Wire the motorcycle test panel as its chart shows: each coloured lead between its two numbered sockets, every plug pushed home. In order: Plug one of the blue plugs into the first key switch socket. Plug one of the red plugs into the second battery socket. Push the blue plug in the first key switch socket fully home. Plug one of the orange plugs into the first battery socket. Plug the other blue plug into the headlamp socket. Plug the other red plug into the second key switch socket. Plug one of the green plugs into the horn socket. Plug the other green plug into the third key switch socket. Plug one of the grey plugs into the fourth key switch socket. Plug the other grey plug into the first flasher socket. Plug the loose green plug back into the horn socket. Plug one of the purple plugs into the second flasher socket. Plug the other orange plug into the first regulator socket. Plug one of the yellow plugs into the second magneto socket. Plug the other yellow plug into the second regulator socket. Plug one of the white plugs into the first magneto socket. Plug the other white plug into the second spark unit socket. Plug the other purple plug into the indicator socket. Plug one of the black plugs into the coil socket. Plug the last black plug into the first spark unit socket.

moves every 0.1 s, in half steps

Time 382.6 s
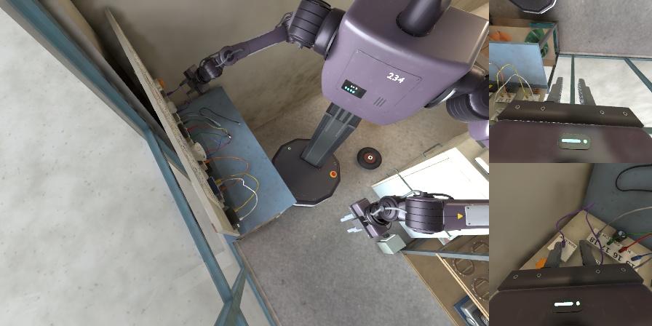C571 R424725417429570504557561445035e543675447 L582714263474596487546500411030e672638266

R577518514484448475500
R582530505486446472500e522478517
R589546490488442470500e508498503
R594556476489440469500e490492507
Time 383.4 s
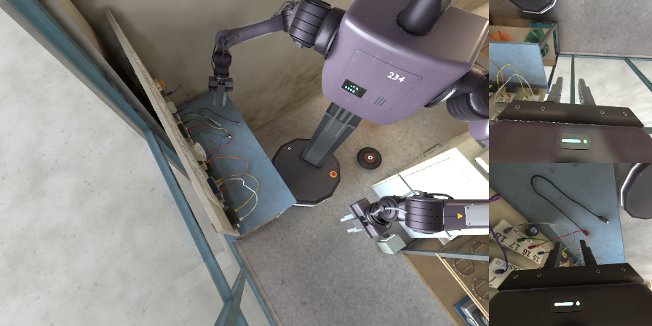C571 R459747409482586453597523507035e542668452 L581714263474596487546500411030e672638265

R570570478502438471500e406490498
R561564486504438475500e396486491
R549564492506448479500e398482485
R539568495507460485500e411488474
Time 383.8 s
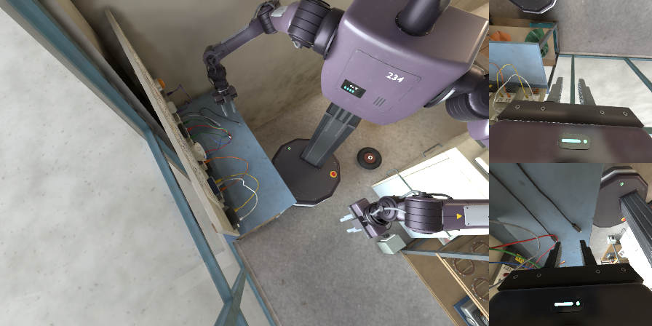C571 R472762405520587456587505549035e520665450 L581714263474596487546500411030e672638265

R525560497506476492500e442504470
R511544499
R507524498500498500500
R506508499
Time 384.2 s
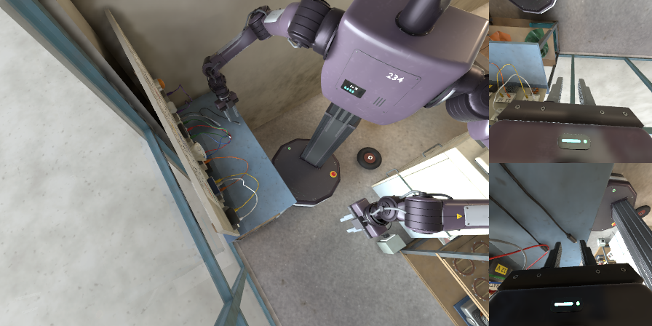C571 R476773404528587460581500559035e512667445 L581714263474596487546500411030e672638266

hold
hold
R510514487
R517528478
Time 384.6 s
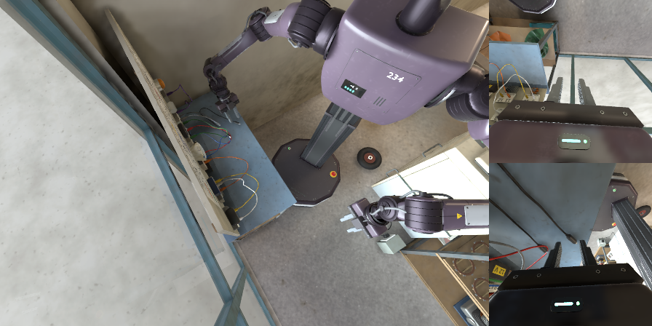C571 R477776402528587460581500559035e513668445 L581714263474596487546500411030e672638266

R513532483502498501500
R506528492
R503518500500500500500
hold
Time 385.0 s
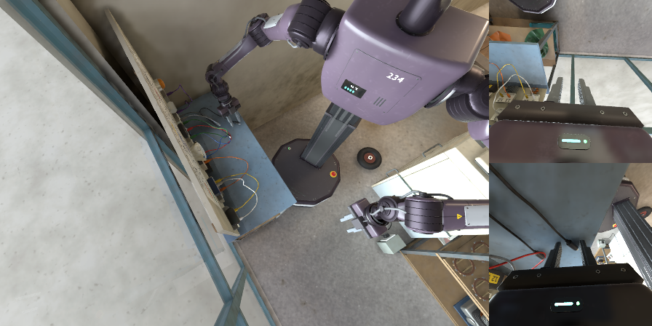C571 R478781400529587461581500559035e512671441 L581714263474596487546500411030e672638266

hold
R502500501500500500465
hold
hold
hold
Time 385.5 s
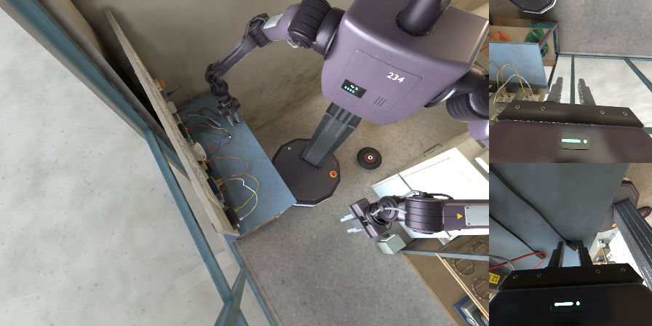C571 R478781400529587461581500559019e511671441 L581714263474596487546500411030e672638266

hold
hold
hold
hold
R502486501
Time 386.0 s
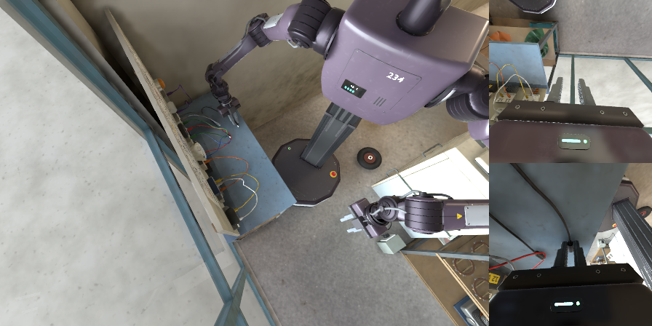C571 R478780401529587461581500559011e512671441 L581714263474596487546500411030e672638266

R500472503500502500500
R495462504500512500500
R490458503498520499500
R488464503497526498500
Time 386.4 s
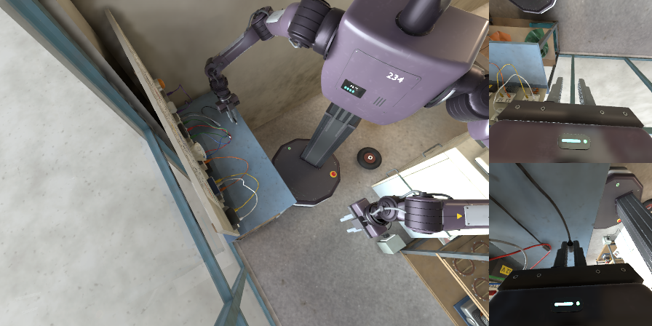C571 R476773401526587459585500552011e515668446 L581714263474596487546500411030e672638266

R485468503497530498500
R484462505497532498500
R484448505497534498500
R480432507492542497500
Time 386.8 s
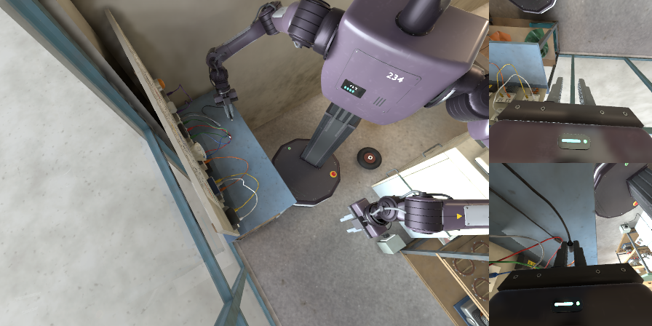C571 R471763402515586451597499526011e522666450 L581714263474596487546500411030e672638266

R475420509487550497500
R479416511480552497500e574504512
R481414511474550498500e578510504
R481412511472548501500
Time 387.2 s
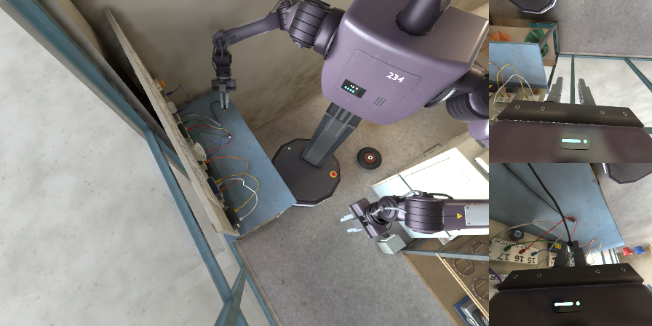C571 R466744405494577436599498488011e538666453 L581714263474596487546500411030e672638265

R481410511474548505500
R483404512473544509500
R484396511473540512500
R487386510474532518500
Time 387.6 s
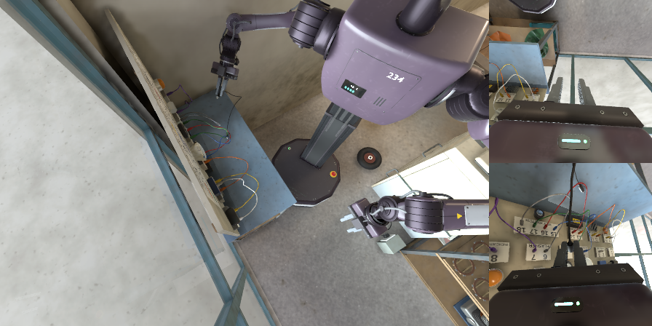C571 R463725407470564429592499460011e556668451 L581714263474596487546500411030e672638265

R490378513475524523500
R490374513478518526500
R490372510482512527500
R491372505486506527500
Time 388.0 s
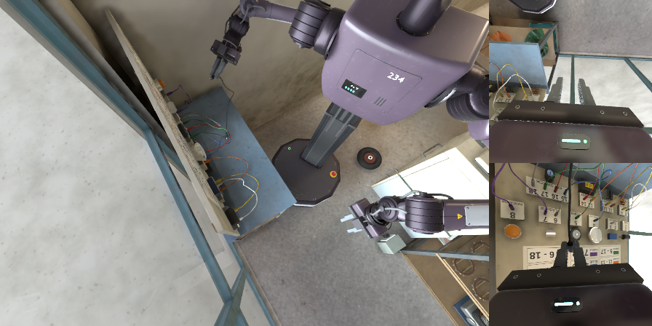C571 R460694410448544427583509446011e568668446 L581714263474596487546500411030e672638265

R494374501491502528500e513506487
R497376490491494531500
R500380480490484533500
R505386471491476531500
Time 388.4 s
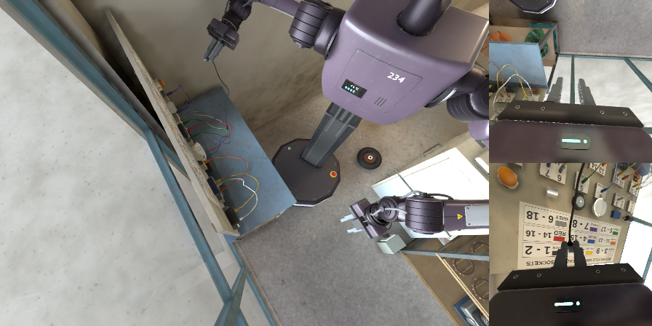C571 R460668407445528421583524450011e569669445 L581714263474596487546500411030e672638265

R511392463491472531500
R516398457487466530500
R519402449482460529500
R526412440479456527500
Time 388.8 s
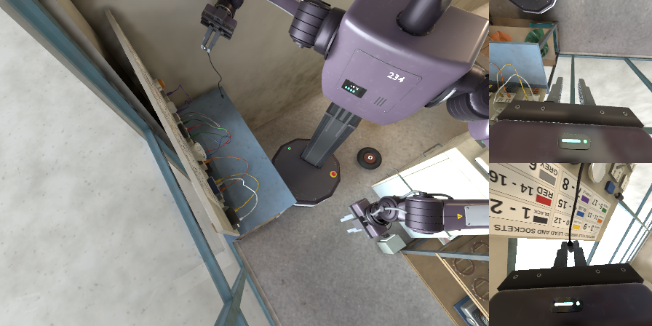C571 R463646396464509407587539470011e560668449 L581714263474596487546500411030e672638265

R537424432477454520500
R545440426473450512500
R548454421470448507500
R550466422470450502500
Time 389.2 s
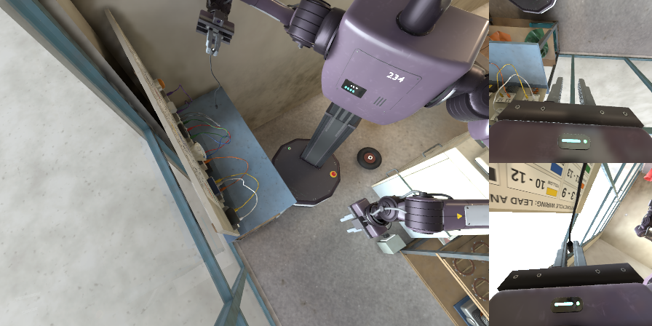C571 R472634379501487401590543495011e546671449 L581714263474596487546500411030e672638265

R552472426474454498500
R547480435478462493500
R542486442482468491500
R539492452486474492500
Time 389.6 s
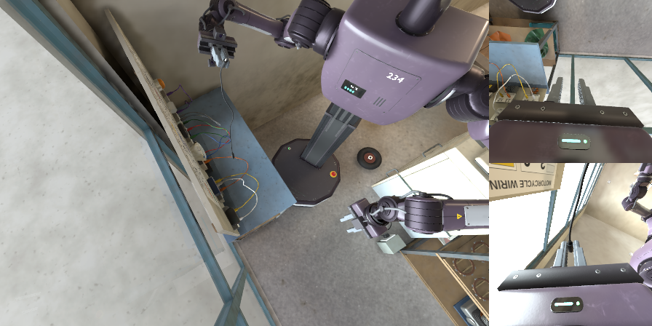C571 R482631365527471408591539514011e537678443 L581714263474596487546500411030e672638265

R533498460489480491500
R530504468493484490500
R526508472496486489500
R521506479496490492500
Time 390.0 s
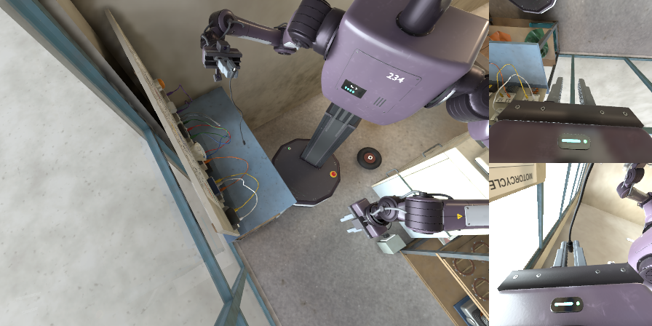C571 R488632357535463414591533524011e535682439 L581714263474596487546500411030e672638266

R514504485498494496500
R508502493
hold
hold
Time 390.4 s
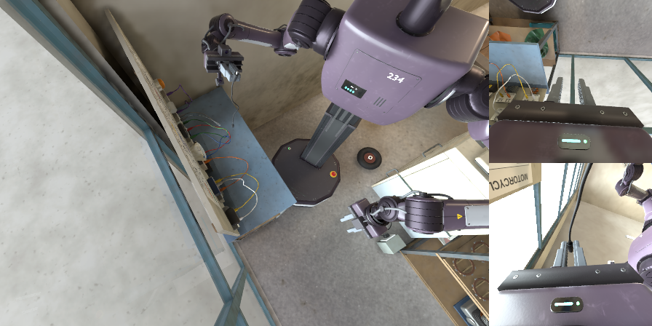C571 R489632356536463415591532525011e536682437 L581714263474596487546500411030e672638266

hold
hold
hold
R502500504
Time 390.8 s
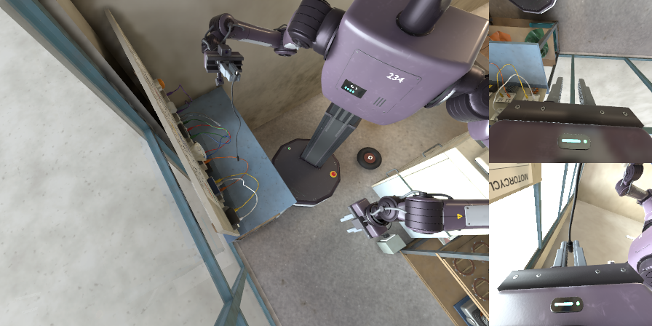C571 R489632356536463415591532525011e536682437 L581714263474596487546500411030e672638266

hold
hold
hold
hold
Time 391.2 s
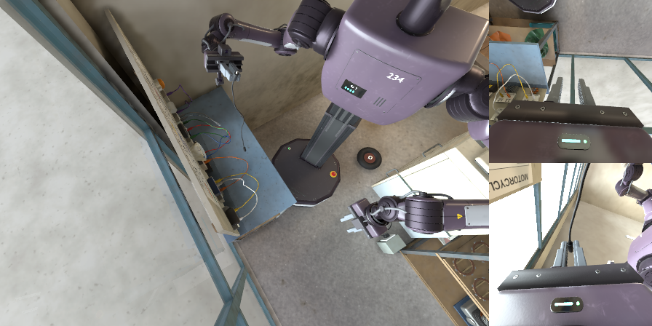C571 R489632356536463415591532525011e536682438 L581714263474596487546500411030e672638266

hold
hold
hold
hold
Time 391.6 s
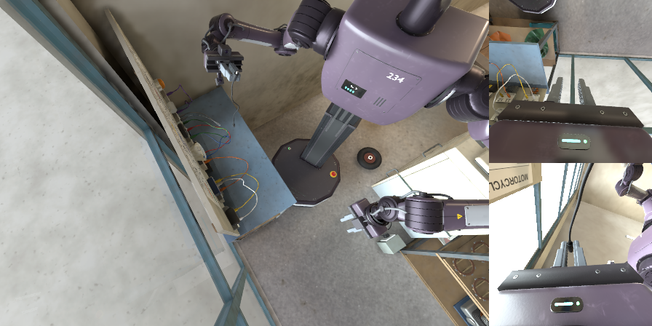C571 R489632356536463415591532525011e536682438 L581714263474596487546500411030e672638266

hold
hold
hold
hold
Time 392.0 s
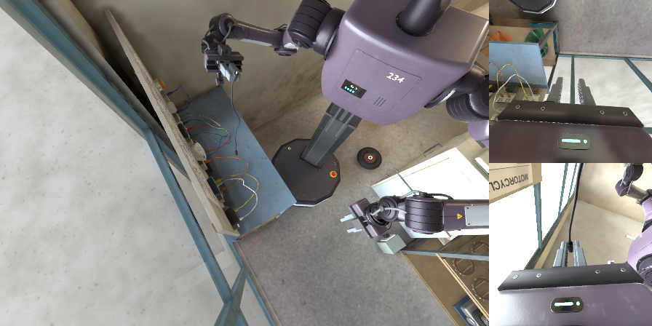C571 R489632356536463415591532525011e536682438 L581714263474596487546500411030e672638266

hold
hold
hold
hold
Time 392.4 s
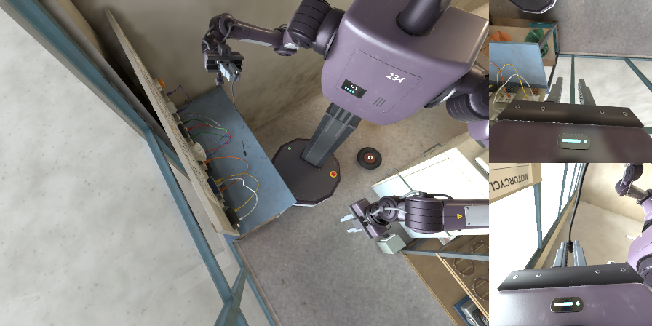C571 R489632356536463415591532525011e536682438 L581714263474596487546500411030e672638266

hold
hold
hold
hold
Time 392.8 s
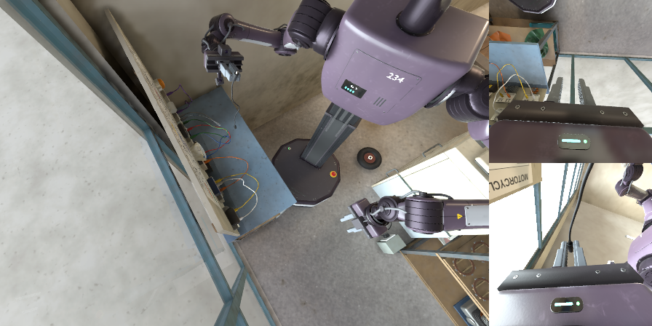C571 R489632356536463415591532525011e536682438 L581714263474596487546500411030e672638266

hold
hold
hold
hold
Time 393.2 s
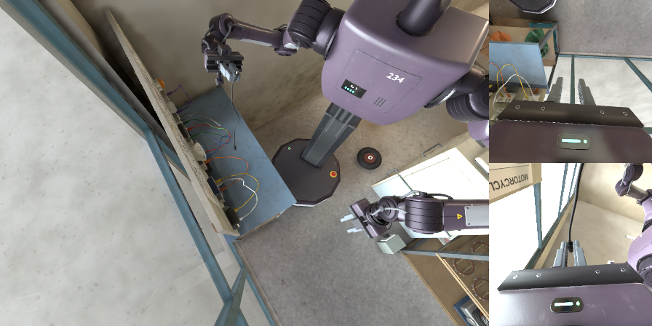C571 R489632356536463415591532525011e536682438 L581714263474596487546500411030e672638266

hold
hold
hold
hold
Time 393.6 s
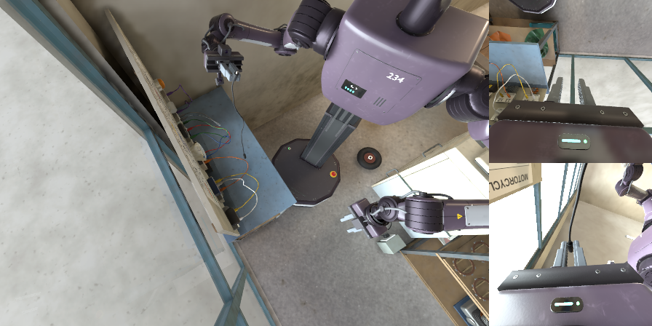C571 R489632356536463415591532525011e536682438 L581714263474596487546500411030e672638266

hold
hold
hold
hold
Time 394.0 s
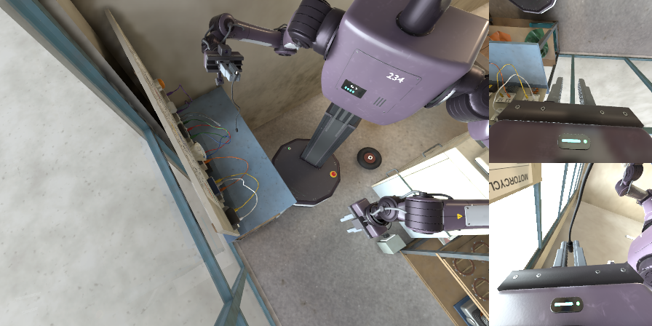C571 R489632356536463415591532525011e536682438 L581714263474596487546500411030e672638266

hold
hold
hold
hold
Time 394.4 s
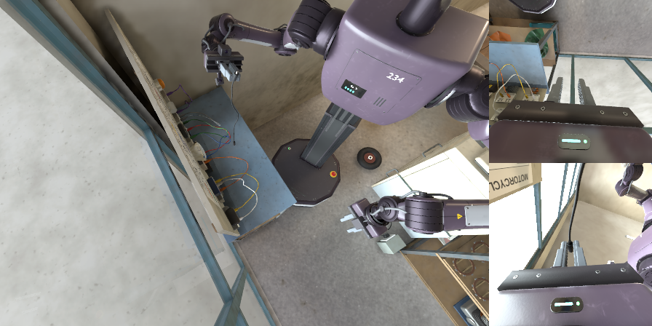C571 R489632356536463415591532525011e536682438 L581714263474596487546500411030e672638266

hold
hold
hold
hold
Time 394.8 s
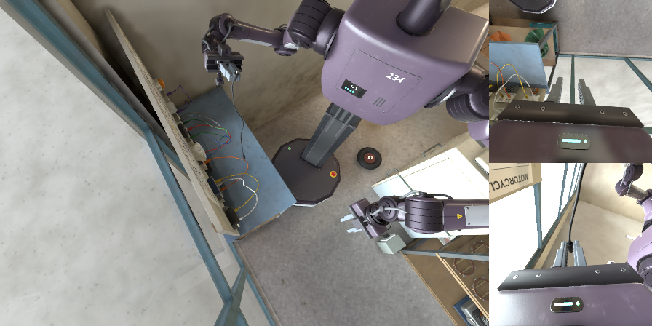C571 R489632356536463415591532525011e536682438 L581714263474596487546500411030e672638266

hold
hold
hold
hold
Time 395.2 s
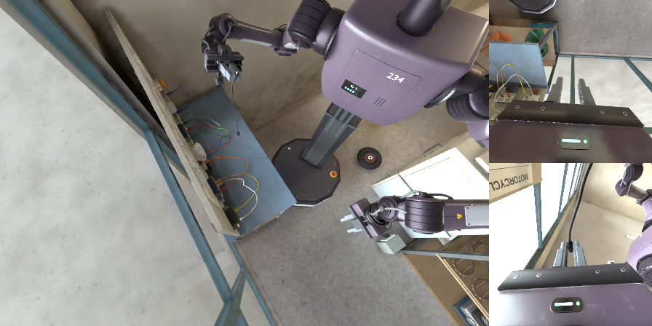C571 R489632356536463415591532525011e536682438 L581714263474596487546500411030e672638266

hold
hold
hold
hold
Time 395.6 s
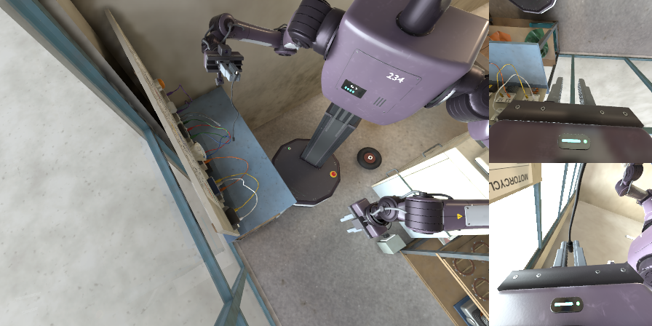C571 R489632356536463415591532525011e536682438 L581714263474596487546500411030e672638266

hold
hold
R504512501504502495500
R506528502510506490500
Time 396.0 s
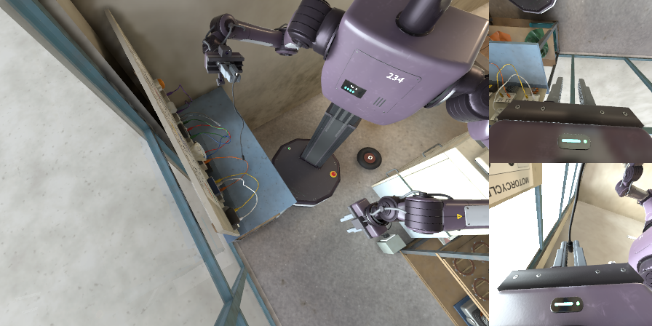C571 R489633356535463414592531525011e537682438 L581714263474596487546500411030e672638266

R509544505517508488500
R514554505521510486500
R514560505523510483500e551474529
R512562501525510481500e548466532
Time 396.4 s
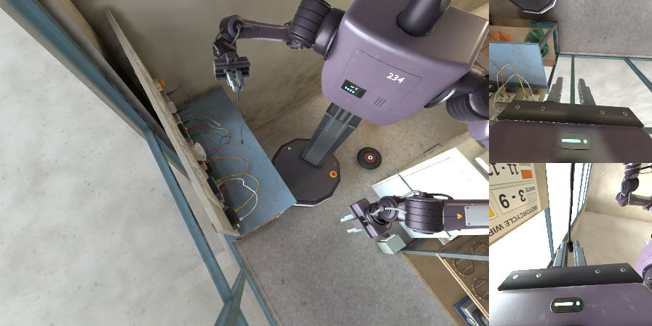C571 R491647356524475406597514521011e547679442 L581714263474596487546500411030e672638266

R513570493529510479500
R515582481535512474500
R516596469542512469500
R519604462547512465500
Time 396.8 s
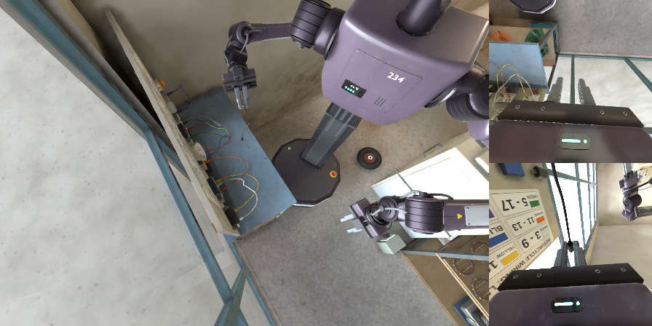C571 R494666351512498401598488513011e557674445 L581714263474596487546500411030e672638265

R519606459547510465500
R517604458545510464500
R516600447542512465500
R514594433540512465500
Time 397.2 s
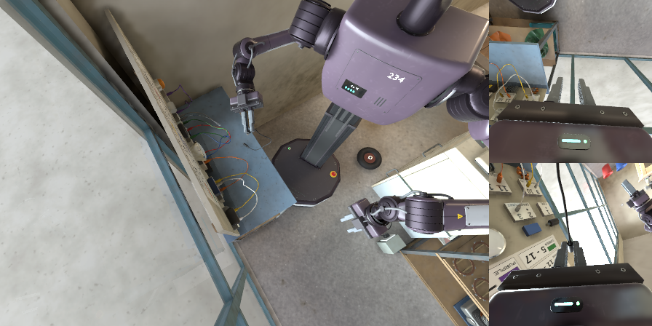C571 R498689339508527404591459496011e557675444 L581714263474596487546500411030e672638265

R512586419536514467500
R508578410532518469500
R506574406529520469500
R506570406525520471500
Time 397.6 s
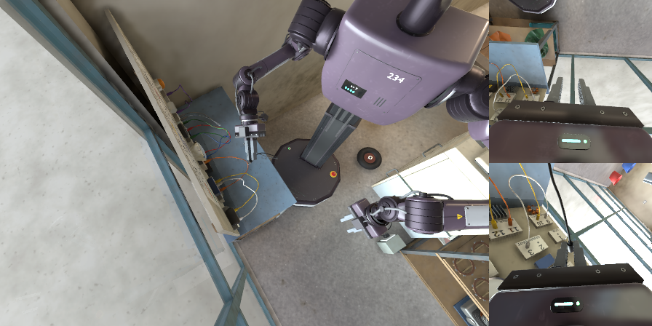C571 R499707319505547412577442473011e547685435 L581714263474596487546500411030e672638265

R503566404519524472500
R502564403516528472500
R496556406513528477500
R489546413509528482500
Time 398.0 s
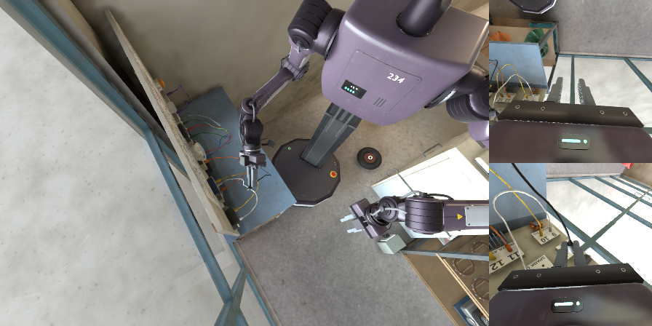C571 R499721297499557418557433453011e545694417 L581714263474596487546500411030e672638266

R485536425507524485500
R483530437504520488500
R487526445503520490500
R492524451502520491500
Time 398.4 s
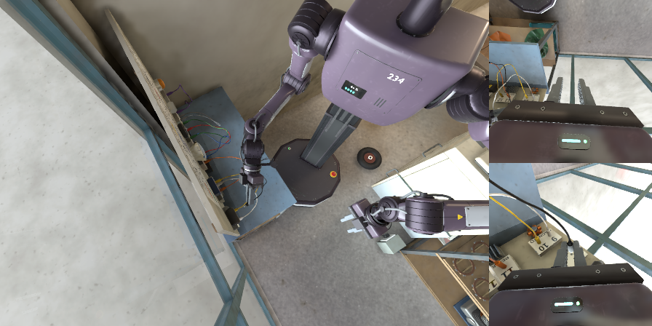C571 R496728283492560421542430442011e546697404 L581714262474596487546500411030e672638266

R491520460500516493500
R486516466499512494500
R483508477500506497500
R483500489
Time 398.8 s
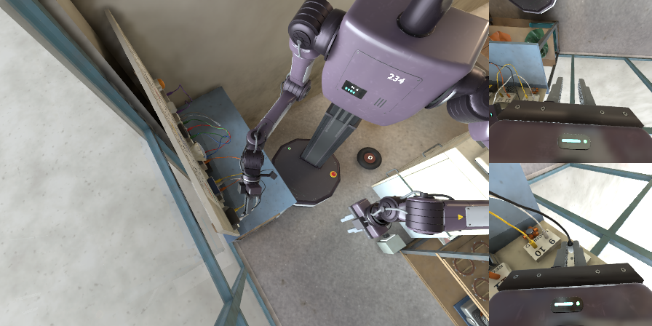C571 R494731276488561422535429439011e545698397 L582714262474596487546500411030e672638266

R488498499
hold
hold
hold
